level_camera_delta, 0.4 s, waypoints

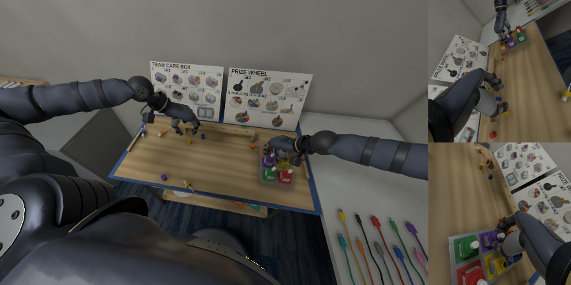R 250 529 327, 1 100 0, -62 0 79, 18, tips 15 30 124, 23 64 125, 6 63 125, -10 41 57, -22 41 51. L -109 431 384, 0 100 0, -98 0 -21, 34, tips 15 -22 124, 23 -71 125, 6 -71 125, -10 -40 66, -21 -40 59. Base. Head 23 53. Camera 624, 0 79 61, 100 0 0

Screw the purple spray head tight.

R499501500500545501485t503517495i499491497m500494497r499501499l500500500 L500500500500500500501t500500500r500500499l500500500 B500500500
